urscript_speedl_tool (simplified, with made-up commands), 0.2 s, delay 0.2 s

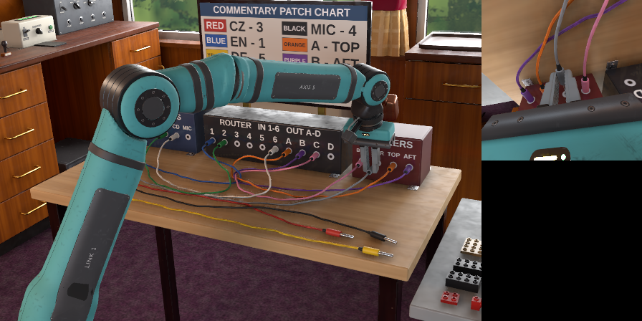R 289 588 1420, 11 98 19, -88 0 48, 12. Camera 648, -2 36 93, 100 5 0

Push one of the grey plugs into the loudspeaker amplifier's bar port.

speedl(in_tool([-0.030, -0.004, 0.004, 0.00, 0.00, 0.00]), a=5)
rq_move(255)
